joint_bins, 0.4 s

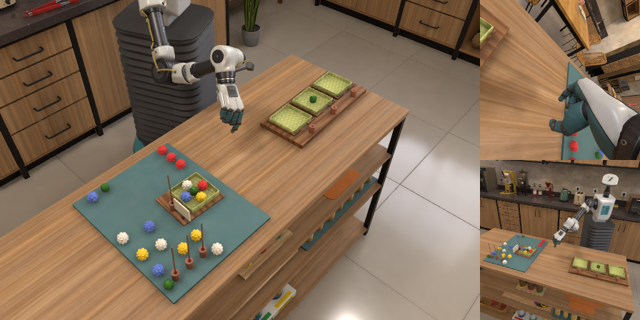R joints 36 39 91 4 -97 24, 503 -561 100, -19 -22 -96, 76 -65 0, 28, tips 15 17 124, 15 76 125, 7 44 75, -10 40 66, -21 39 60. Torso joints 256. Base. Camera 944 -1640 1095, -25 66 -71, 94 35 0

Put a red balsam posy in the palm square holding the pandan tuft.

105 166 112 146 137 156 74 128 128 128 128 128 128 128 128 128 128 128 128 128 128 128 128 128 128 128
